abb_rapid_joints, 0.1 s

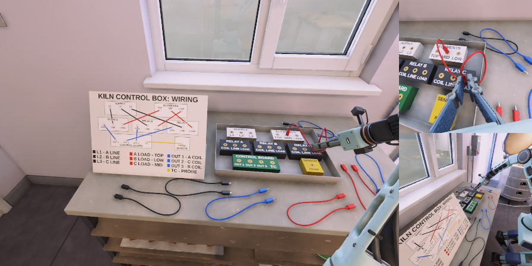R joints 42 37 2 92 49 45 -99, 597 -280 70, 56 25 -79, 42 -91 1, 11. Torso joints 241. Base. Camera 4 143 588, 77 6 -63, 8 -100 0
MoveAbsJ [42.0,37.1,2.2,91.5,49.2,44.7,-99.5], vmax, fine, tool0;
g_MoveTo 10.8;
Set_torso [241.2];
Set_base [0.0,0.0,0.0];

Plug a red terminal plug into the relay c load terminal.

MoveAbsJ [42.0,38.3,2.4,91.6,49.4,43.8,-100.2], vmax, fine, tool0;
g_MoveTo 0.0;
Set_base [-0.2,-0.2,0.0];
